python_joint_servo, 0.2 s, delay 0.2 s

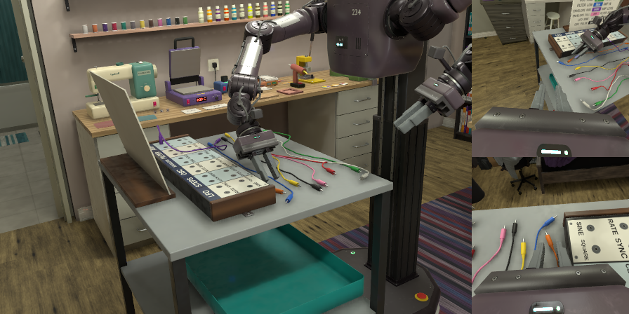R joints 83 -5 -117 49 -23 31 -107, 575 199 40, -2 69 -72, 100 2 0, 23. L joints 36 133 -75 124 4 29 -95, 380 454 197, 68 -36 -63, -45 -89 3, 20. Torso joints 782. Base. Camera 1155 1142 491, -43 -84 -33, -88 47 -6
right.servo_j([1.456, -0.091, -2.042, 0.849, -0.398, 0.548, -1.862])
right.gripper.move(0.023)
left.servo_j([0.627, 2.317, -1.308, 2.158, 0.076, 0.504, -1.661])
left.gripper.move(0.020)
torso.move(0.782)
base.move(0.000, 0.000, 0.000)

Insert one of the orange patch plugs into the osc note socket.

right.servo_j([1.385, -0.183, -2.069, 0.705, -0.366, 0.575, -1.872])
left.servo_j([0.627, 2.318, -1.307, 2.161, 0.076, 0.503, -1.661])
